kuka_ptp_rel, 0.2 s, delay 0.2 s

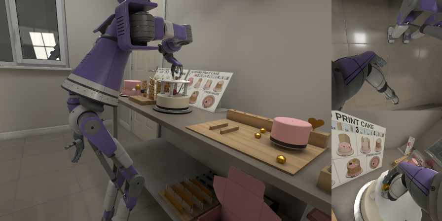R joints 118 -13 -100 71 79 -112 145, 473 100 1013, 0 0 -100, 43 -90 0, 21, tips 15 28 124, 25 63 125, 6 65 125, -10 43 56. L joints -20 18 -3 51 65 -43 -14, -192 225 534, -69 -61 -40, -40 -14 91, 96, tips 15 12 123, 21 -106 124, 4 -106 125, -13 -107 122. Torso joints 461. Base. Camera -303 -889 1079, 56 79 -24, 82 -57 6

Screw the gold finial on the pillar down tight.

R: PTP_REL {A1 0.28, A2 8.43, A3 0.80, A4 11.45, A5 -7.30, A6 11.29, A7 -18.67}
R: GRIP(29.6)
R: SET_index({index_x -1.0, index_y 0.6, index_z -0.1})
R: SET_middle({middle_x 0.0, middle_y -1.4, middle_z -0.1})
R: SET_ring({ring_x 0.0, ring_y -2.6, ring_z 5.9})
L: PTP_REL {A1 -0.50, A2 0.16, A3 0.02, A4 1.24, A5 -0.27, A6 -0.09, A7 0.69}
SET_torso({t1 -2.3})
